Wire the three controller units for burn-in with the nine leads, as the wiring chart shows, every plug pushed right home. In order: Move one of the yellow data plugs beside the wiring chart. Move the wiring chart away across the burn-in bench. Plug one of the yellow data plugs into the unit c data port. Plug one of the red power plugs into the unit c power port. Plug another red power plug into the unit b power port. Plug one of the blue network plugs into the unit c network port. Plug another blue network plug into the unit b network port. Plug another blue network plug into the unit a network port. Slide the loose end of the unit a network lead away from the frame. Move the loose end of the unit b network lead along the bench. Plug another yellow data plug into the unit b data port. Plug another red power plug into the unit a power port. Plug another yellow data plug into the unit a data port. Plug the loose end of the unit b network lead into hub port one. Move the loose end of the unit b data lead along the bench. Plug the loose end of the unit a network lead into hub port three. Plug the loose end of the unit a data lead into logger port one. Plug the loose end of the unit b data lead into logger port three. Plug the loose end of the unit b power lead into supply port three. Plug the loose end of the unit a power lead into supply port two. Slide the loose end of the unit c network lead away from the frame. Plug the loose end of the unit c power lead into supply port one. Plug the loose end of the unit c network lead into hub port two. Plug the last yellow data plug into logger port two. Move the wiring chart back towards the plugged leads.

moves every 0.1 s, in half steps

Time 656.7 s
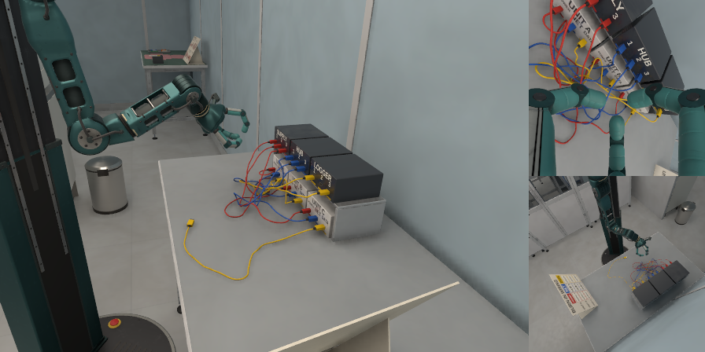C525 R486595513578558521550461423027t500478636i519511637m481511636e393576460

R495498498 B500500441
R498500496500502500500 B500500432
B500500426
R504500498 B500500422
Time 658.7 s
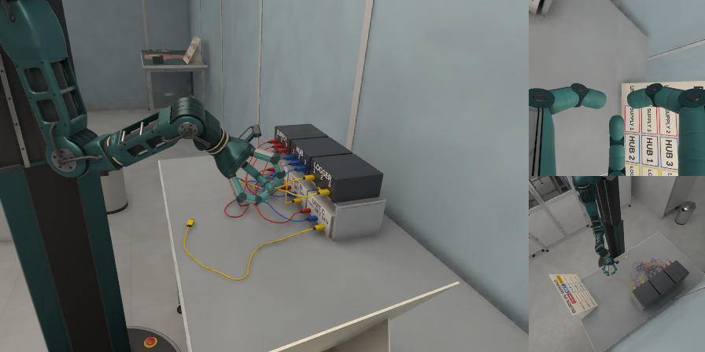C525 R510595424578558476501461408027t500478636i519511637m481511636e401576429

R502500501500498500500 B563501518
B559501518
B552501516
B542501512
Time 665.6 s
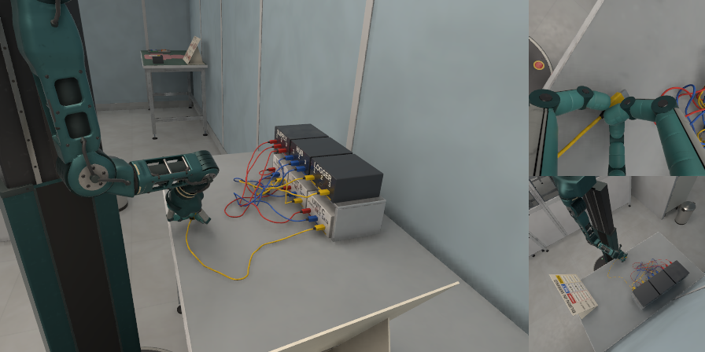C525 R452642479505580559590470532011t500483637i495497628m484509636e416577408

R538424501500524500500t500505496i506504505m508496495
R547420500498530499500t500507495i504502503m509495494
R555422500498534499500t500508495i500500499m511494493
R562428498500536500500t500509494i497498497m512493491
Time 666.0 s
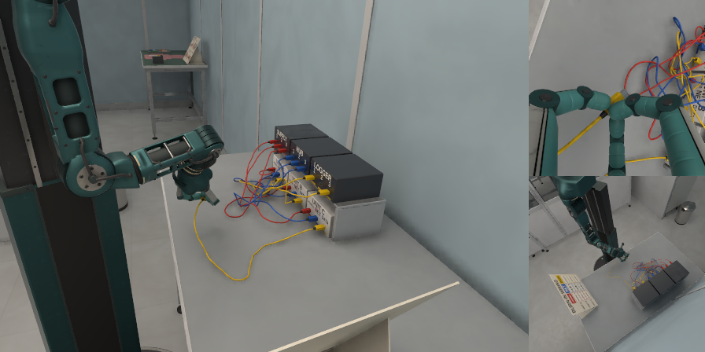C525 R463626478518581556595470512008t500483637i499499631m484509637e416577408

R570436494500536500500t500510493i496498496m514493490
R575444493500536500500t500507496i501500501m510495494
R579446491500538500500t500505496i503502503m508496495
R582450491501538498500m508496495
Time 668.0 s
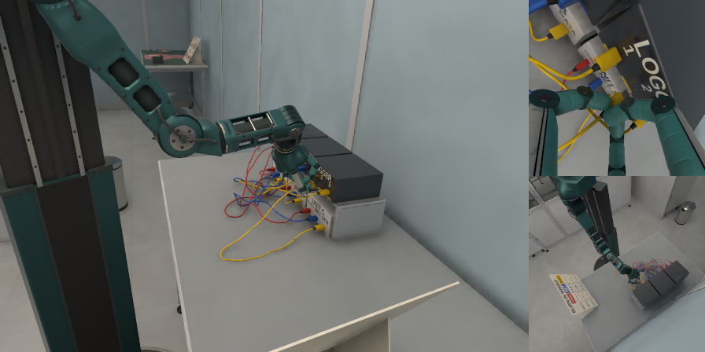C525 R536617480556581520568470433012t500483637i494497626m484509637e456563428

Rt500506496i505503506m510495494
Rt500505497i507504506m509496495
Rm509496495
Rm509497495
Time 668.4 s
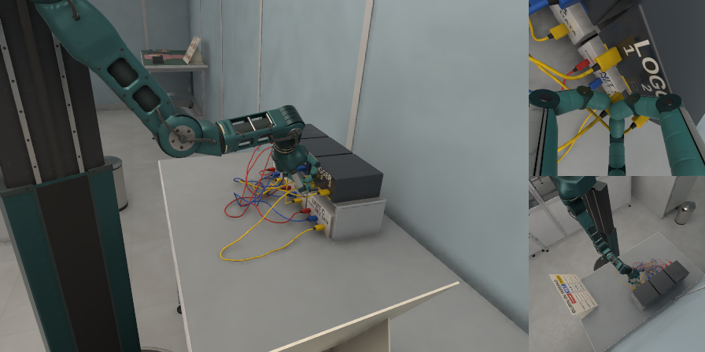C525 R535616480556581520568470433007t500483637i500500632m484509637e456563428

R504500501503502497500i501500500m508497494
R510502503504504493500m508497494
R512502502505506488500m508497494
R509502502505504488500m508497495
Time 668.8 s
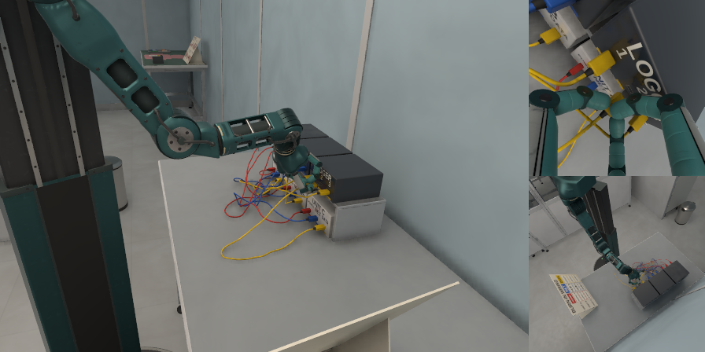C525 R538617481561577521564468430008t500483637i501500632m484509636e455563427

R507502504m508497495
R507500504501500496500m508497495
R510498503t500506496m508497495
R509500502m508497495
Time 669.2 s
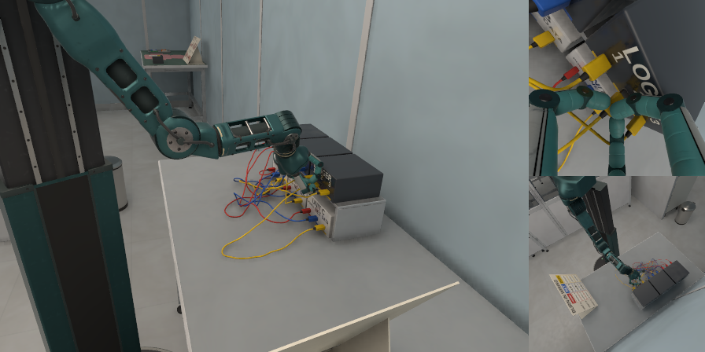C525 R539617482563575521563467430008t500483637i501500632m484509636e455564427

R509498502m508497495
Rt500507496i498499499m510496494
Rt500508495i497498498m511495493
Rt500509494i496498496m513494491
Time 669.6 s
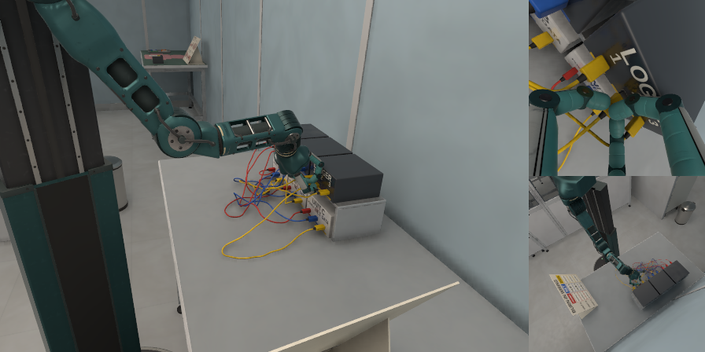C525 R540617482563575521563467430008t500483637i499499631m484509636e456563428

Rt500510493i496498496m514493490
Rt500511492i496498496m515493489
Rt500512492m516492488
Rt500518487i492495492m523488481
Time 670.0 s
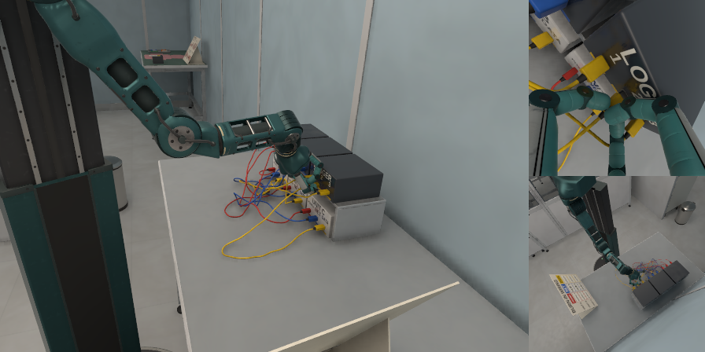C525 R540617482563575521563467430011t500483637i495497627m484509636e456563428

R504496501501498498500t500523480i486492484m529484470
Rt500524479m530484469
R506496500500498497500t500526478i491495493m532483468
R506496500i498499503m531483468
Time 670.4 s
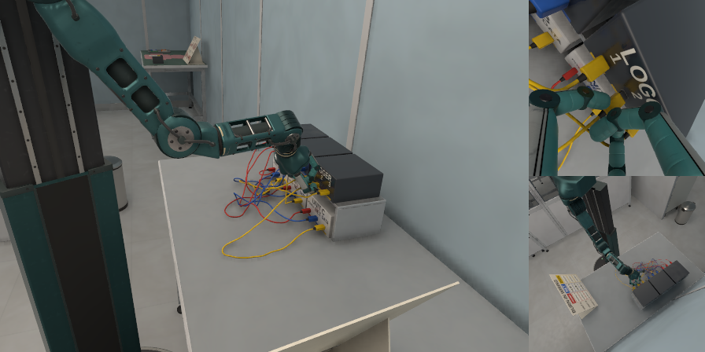C525 R540616482563574522564467430021t500483638i482489614m485509636e456563428

R507494501501500496500t500527476i501501507m531483469
R509496502502500494500
R512496502503500490500i500500499m531484468
R513494503505500488500
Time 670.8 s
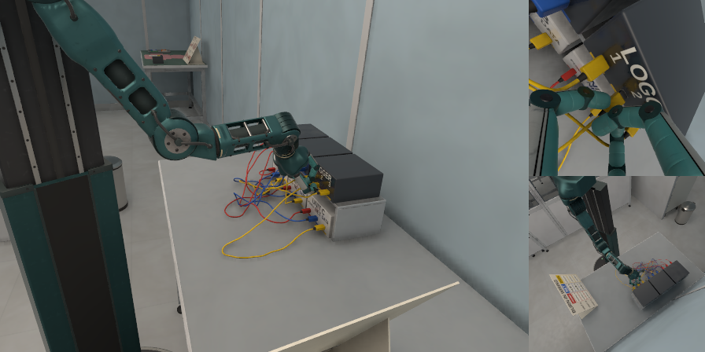C525 R539616482566572523562465430020t500483639i483490618m485509637e454564427

R517494504505500488500
R519494506503500490500
R523494507503502490500
R525494508502502488500t500528475i498499500m532481467
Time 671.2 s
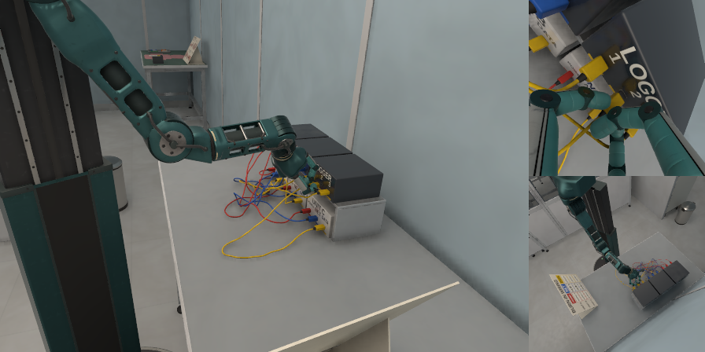C525 R540616482569568524560464429020t500483638i482490617m484509637e453565426

R529492509503500487500
R528494508
hold
hold
hold
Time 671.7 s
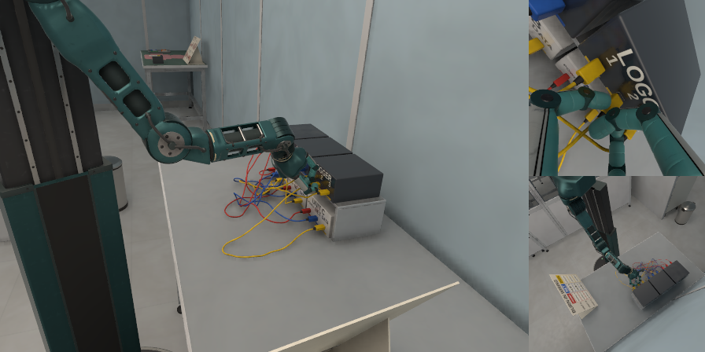C525 R540616482571565525560462429022t500483639i480489617m484509637e452566426

hold
R525492505
R526492504
R527492505
R525494505
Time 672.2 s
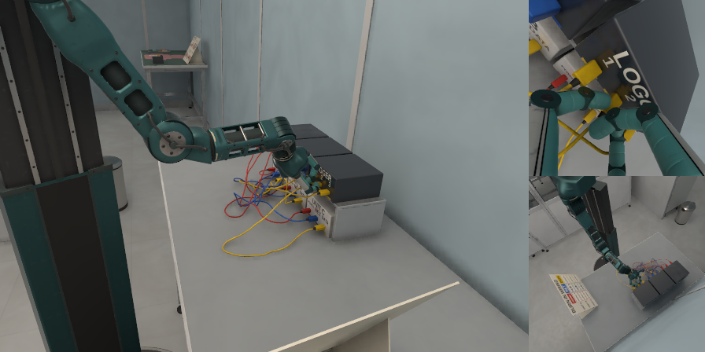C525 R541615482572565525559462429021t500483639i480489617m485509637e452565426

R527492505501500496500
R529492506
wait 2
R530492505
R533492504
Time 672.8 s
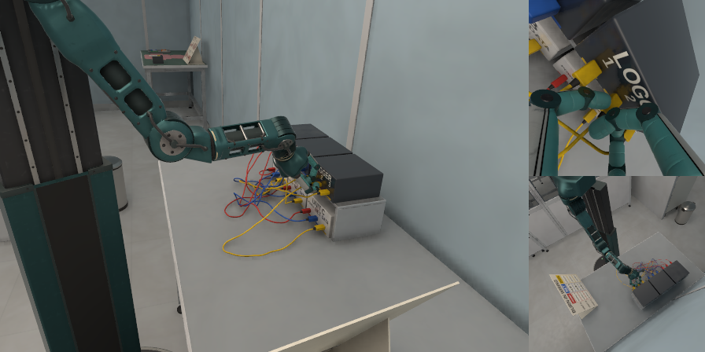C525 R541615482571566525559462429021t500483639i480489617m485509637e453565426

hold
hold
R526496504t500527476i501500502m531482469
R521498503t500525480i504502505m528484474
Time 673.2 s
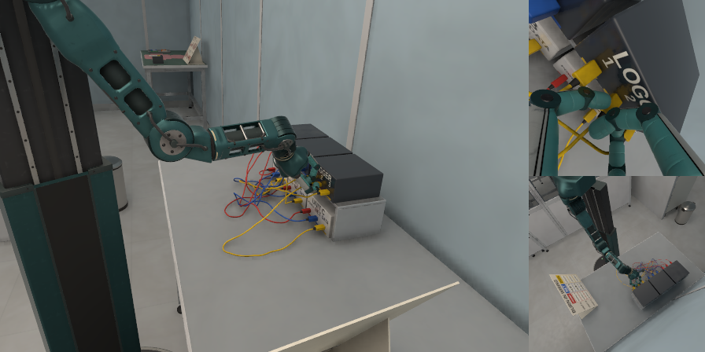C525 R541615482572565525559462429021t500483639i480489617m485509637e453565426

R519498503t500521484i507504508m525486480
R514498502t500518487i509505509m521488485
R510500501t500514491i510506510m516491490
R506500500t500511493i510506509m512493494
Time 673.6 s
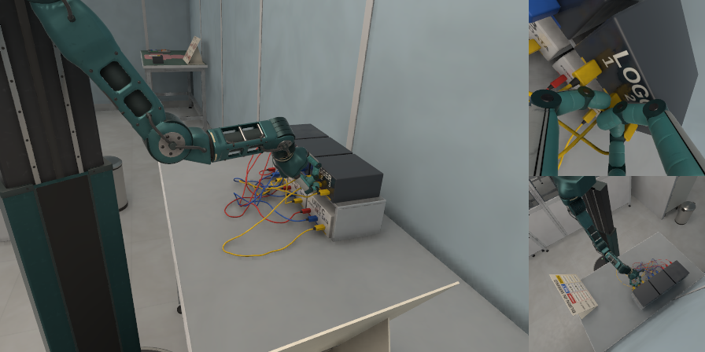C525 R541615482572564525559462429015t500483639i488493625m485509638e452566426

R498500499t500510494i509505507m510494494
R494500498t500507496i504502503m507496496
R488502495t500502498i498499498m503498498
R481500494t500499500i495497496m500500499
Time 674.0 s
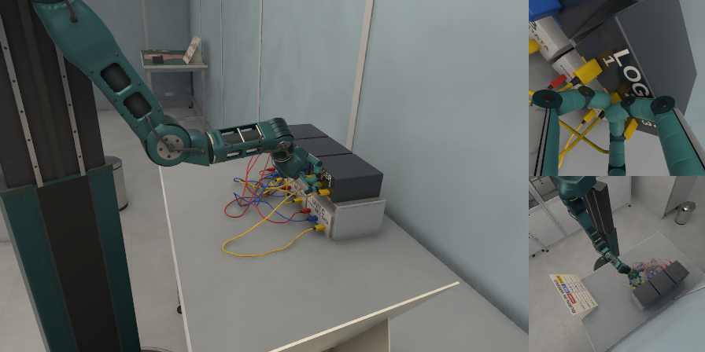C525 R541615482573564525558461429010t500483640i495497631m485509639e450567425

R475498492t500498500i496498496m499501499
R475494492t500497500i499500498m498501499
R480490493t500496499i506503501m497502499
R484488494t500494498i519511506m493504499
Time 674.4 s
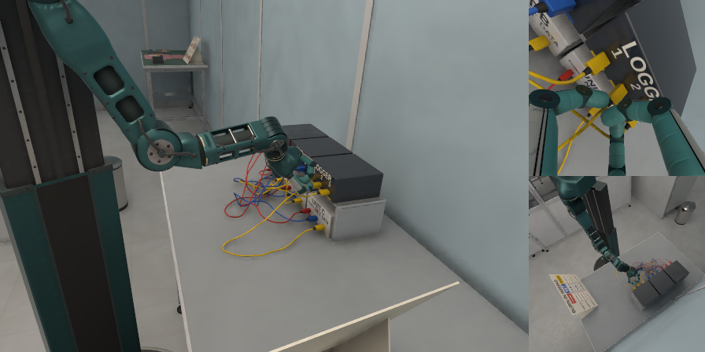C525 R536614480573564525559461429016t500480639i492496627m483510638e446569423

Rt500495498i524514508
R498496499t500498498i521512507m496502499
Rt500501499i514508505m500500499
Ri507504502m503498499
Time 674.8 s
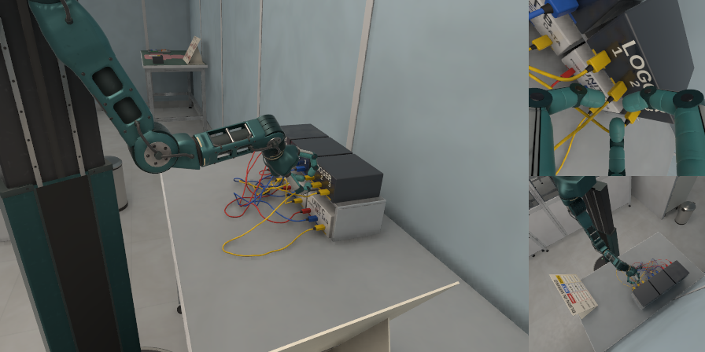C525 R535613480573564525559461429028t500476637i516509635m478513637e444570423

R496494499t500500499i504502501m502499500
R477466493
R456434487t500499500
R449414483i501501500
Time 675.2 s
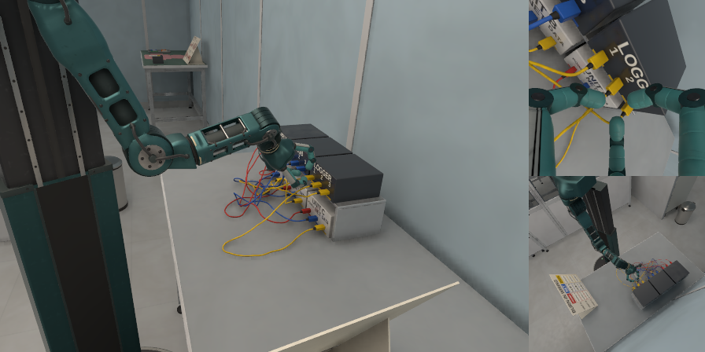C525 R530606479573564525559462429029t500477636i519511636m480512636e441571421

R453414484
R471444491
R491478498
hold
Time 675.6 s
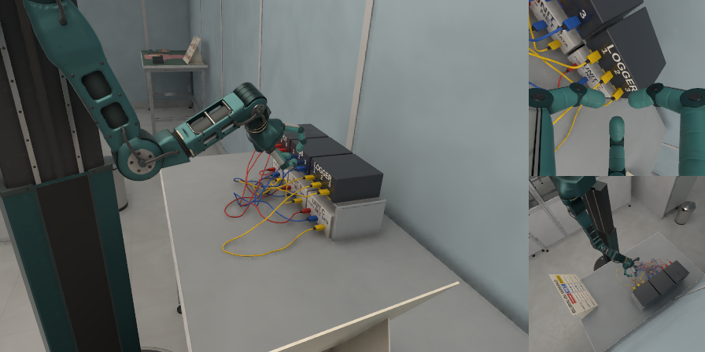C525 R524594476573564525559462429030t500476637i520512636m480512636e438573420

hold
R500500500
hold
hold
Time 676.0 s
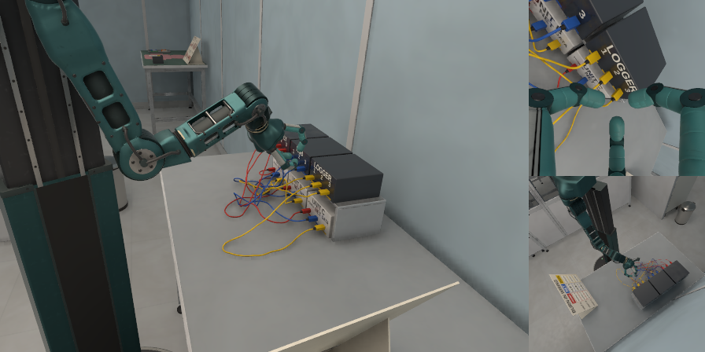C525 R524594477573564525559461429030t500476637i520512636m480512636e438573420

R498498499
hold
R500500500
hold
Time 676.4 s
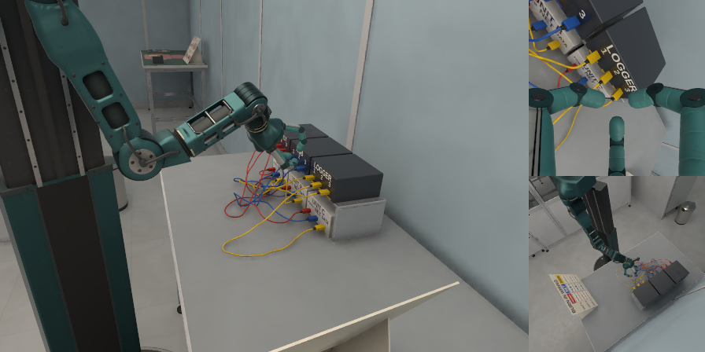C525 R524594476573564525559461429030t500476637i520512636m480512636e438573420

hold
B496500504
B483500516
B467499532
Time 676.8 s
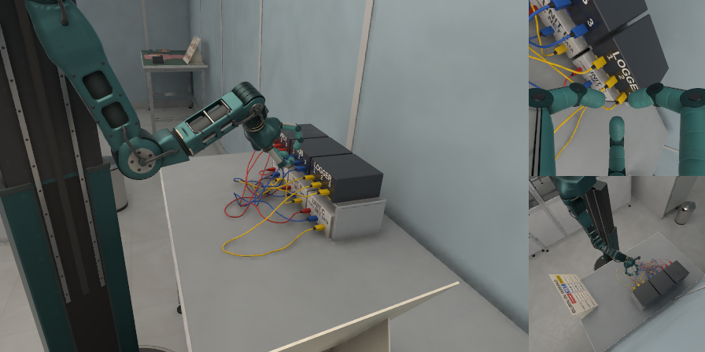C525 R520595482572564528561462430030t500476637i520512636m480512636e436573422

R492498509 B455498543
B453498544
B461499536
B476500522
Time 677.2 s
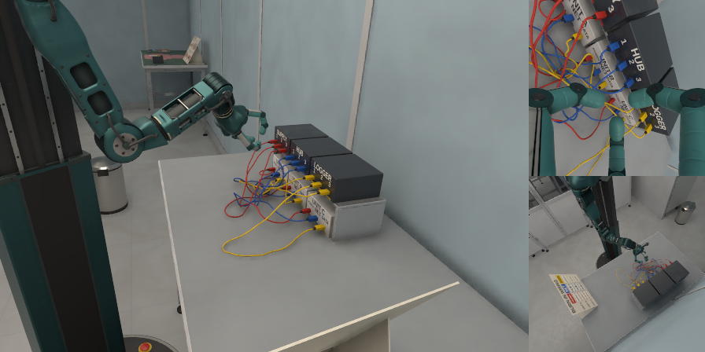C525 R496594510569564535568460438030t500476637i520512636m480512636e422573438

hold
R517502483
hold
hold
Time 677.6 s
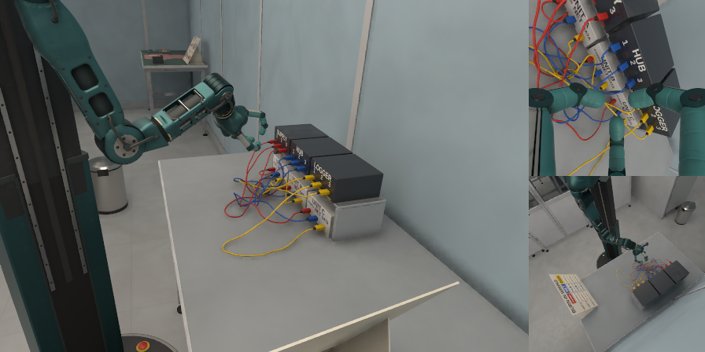C525 R499594508568564536569462438030t500476637i520512636m480512636e420573440

hold
hold
hold
hold
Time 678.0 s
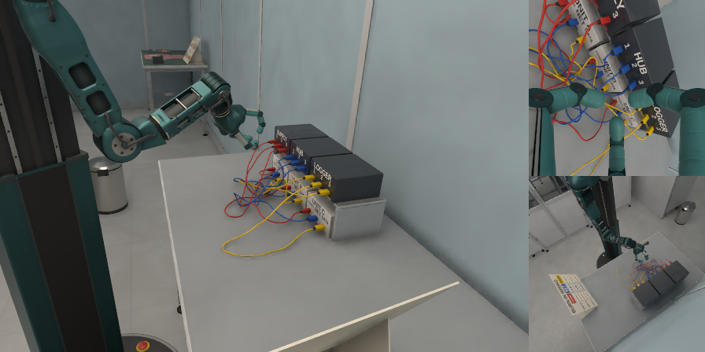C525 R497594510568564536568461438030t500476637i520512636m480512636e420573440

R506502495
hold
R492500507501502502500
R471502525512516505500
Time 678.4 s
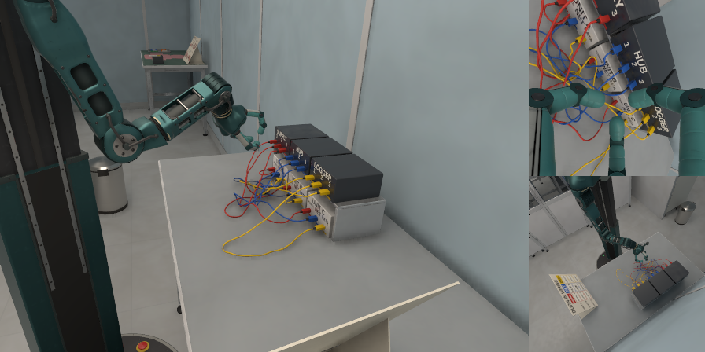C525 R497594510568564536568463437030t500476637i520512636m480512636e420573440

R452508539525532510500
R448510538530540513500
R456506525532540515500
R465502512533538514500
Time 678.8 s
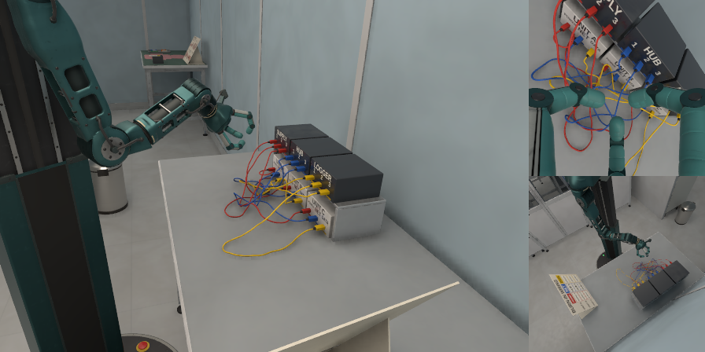C525 R487596517571564529549485414030t500476637i520512636m480512636e413575438

R473500502534538515500
R482496495536538514500
R489492488536538514500
R500490479536536511500
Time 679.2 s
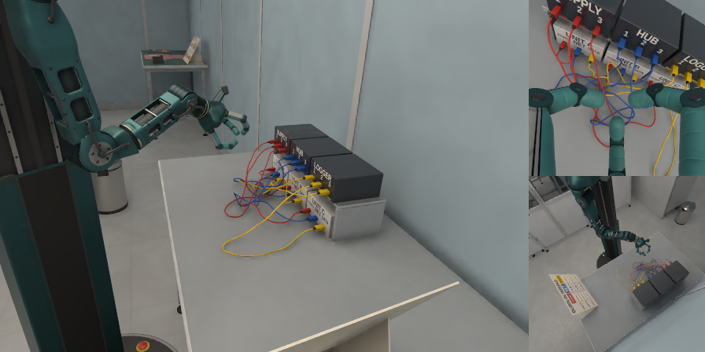C525 R484595515572565526524512404030t500476637i520512636m480512636e407576434

R508488472536536511500
R517482464538536510500
R521480463536534508500
R515488474522522504500
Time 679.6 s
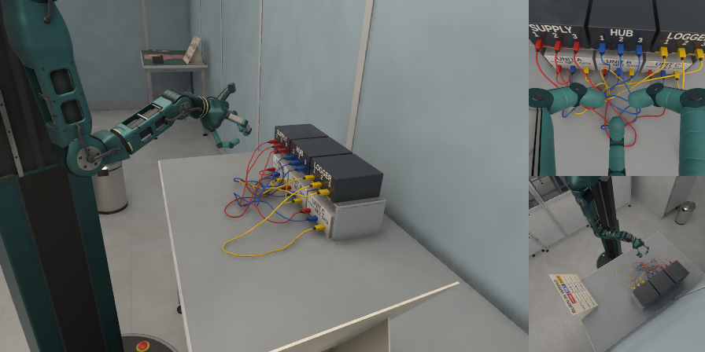C525 R487591508573563525499538407030t500476637i520512636m480512636e403577429

R505496490508508501500
R502500499
hold
hold
hold
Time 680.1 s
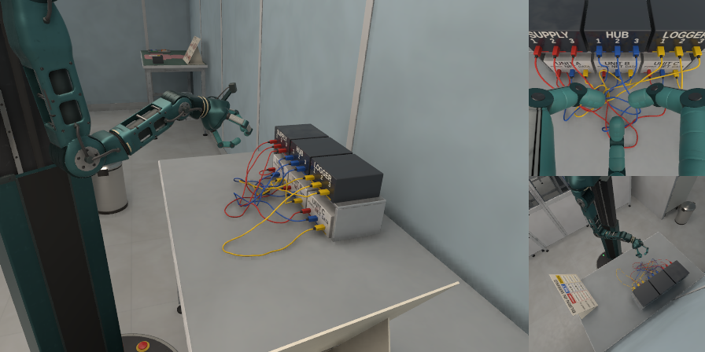C525 R487591507574563525498539408030t500476637i520512636m480512636e402577428

hold
R500502500
hold
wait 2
B504500499
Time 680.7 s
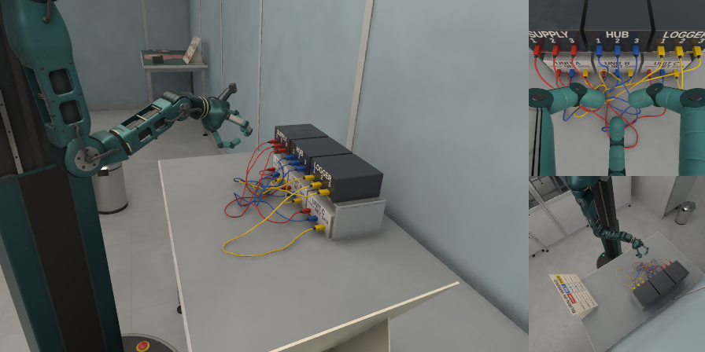C525 R487591507574563525498539408030t500476637i520512636m480512636e402577428

B515500497
B531500493
B545499487
B554499483
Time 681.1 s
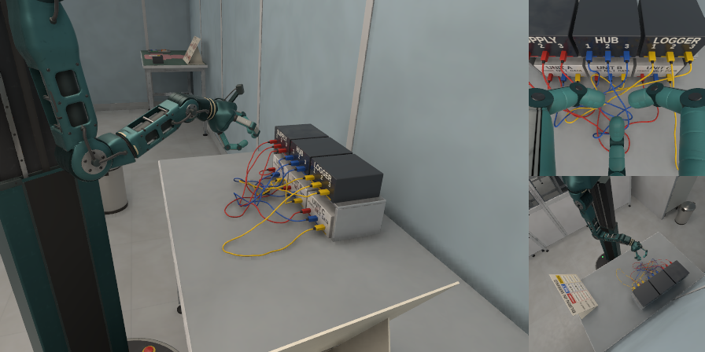C525 R496591501575562524497538408030t500476637i520512636m480512636e411577421

B558499484
B556499486
B547499488
B533499492
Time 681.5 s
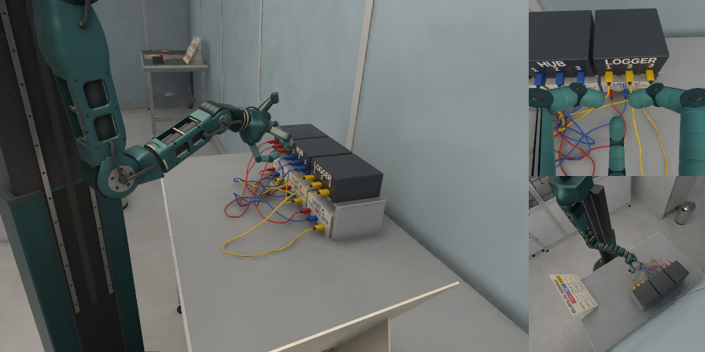C525 R518591481575563521493539408030t500476637i520512636m480512636e429577407

B517499496
B505499505
B500499522
B499499541
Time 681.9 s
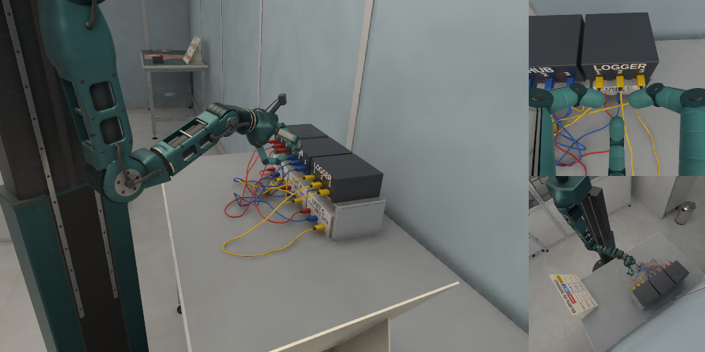C525 R520591480575563522494539408030t500476637i520512636m480512636e432577404

R500500503 B500499556
B500499565
B500499569
B500499568
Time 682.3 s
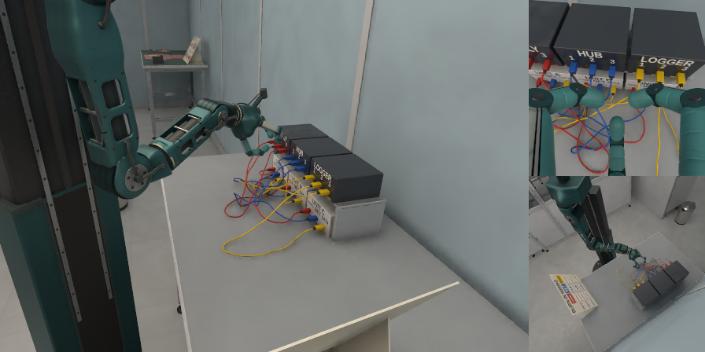C525 R507591498570563535510539408030t500476637i520512636m480512636e433577408

R497500502 B500499560
B500499547
B500499530
R503500496 B500499513
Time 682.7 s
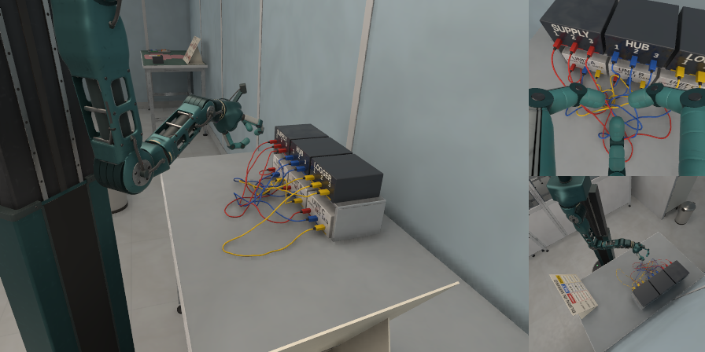C525 R493591511564563544523539411030t500476637i520512636m480512636e434577411

R505500496
hold
hold
hold
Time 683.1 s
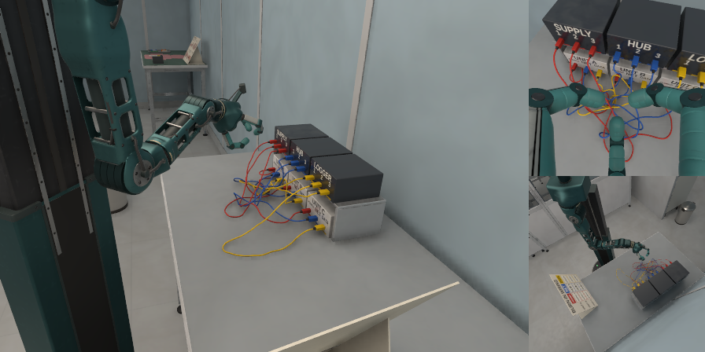C525 R493591511564563544524539411030t500476637i520512636m480512636e434577411

R477532489488500517500t500497500i503502500m497502500 B500500500
R455564474477498535500t500491500i508505500m492504500
R445580466470498545500t500488505i512507507m488507507
R445580466470498545500t500488509i512507510m488507510
